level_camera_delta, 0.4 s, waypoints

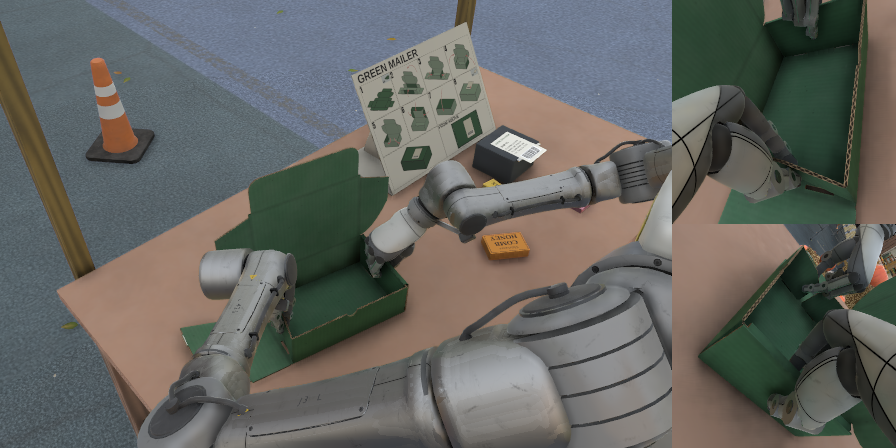R 94 891 842, -15 96 22, -86 -2 -50, 0, tips 17 38 133, 18 59 133, 7 50 65, -11 47 61. L -97 892 713, 6 99 -10, -38 -7 -92, 0, tips 17 -39 135, 20 -54 134, 7 -48 68, -11 -46 59. Base. Camera 938, 0 67 74, 100 0 0

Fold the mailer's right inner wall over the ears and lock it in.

R502514500499500500500t501512497i502490497m500498503r500500501 L502499498498500499500t500501500i500499500m500500500 B500500500
